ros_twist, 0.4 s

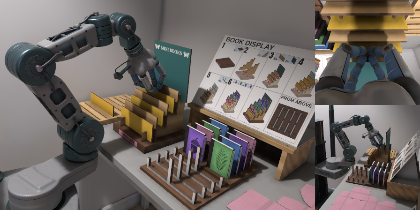R 495 114 198, 57 8 -82, 48 78 40, 14, tips 0 -17 157, 16 0 158, 0 17 157, -16 0 158. Base. Camera 2 -690 492, 50 79 -36, 86 -51 8

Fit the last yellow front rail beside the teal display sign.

twist: {linear: {x: -0.092, y: 0.090, z: 0.025}, angular: {x: 0.00, y: 0.10, z: 0.02}}
gripper: {position: 0.021}
thumb: {thumb_x: 0.000, thumb_y: 0.000, thumb_z: 0.000}
index: {index_x: 0.000, index_y: 0.000, index_z: 0.000}
middle: {middle_x: 0.000, middle_y: 0.000, middle_z: 0.000}
ring: {ring_x: 0.000, ring_y: 0.000, ring_z: 0.000}
cmd_vel: {linear: {x: 0.000, y: 0.000}, angular: {z: 0.000}}
